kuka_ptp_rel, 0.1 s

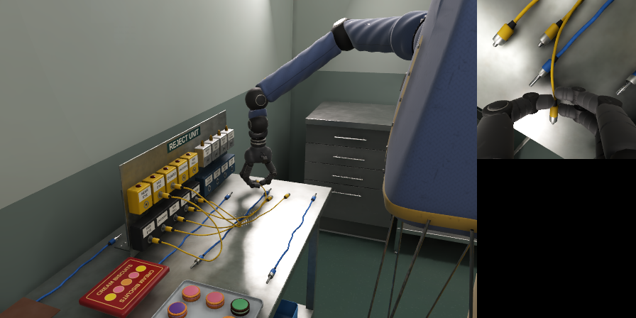R joints 92 58 -123 102 -59 -7 97, 671 -470 19, 1 -2 -100, 81 58 -1, 2, tips 0 -15 158, 15 6 160, -15 13 160. Torso joints 859. Base. Camera 150 938 689, 37 -86 -35, -92 -39 -2

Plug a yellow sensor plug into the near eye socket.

PTP_REL {A1 0.72, A2 0.35, A3 0.43, A4 0.64, A5 -1.03, A6 0.26, A7 0.31}
GRIP(0.0)
SET_middle({middle_x 0.0, middle_y -1.6, middle_z -0.6})
